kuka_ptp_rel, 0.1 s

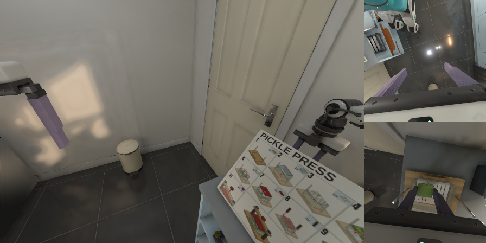R joints 105 55 -116 62 -75 78 67, 553 -476 98, 7 3 -100, -89 -46 -7, 52. L joints 150 64 -119 104 -60 110 -125, 361 354 334, 0 0 -100, -29 96 0, 128. Torso joints 388. Base. Camera 160 3 521, 86 3 -51, 3 -100 0

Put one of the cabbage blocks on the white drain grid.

R: PTP_REL {A1 -1.37, A2 -0.13, A3 0.01, A4 -0.13, A5 -0.04, A6 -1.33, A7 -0.02}
R: GRIP(51.2)
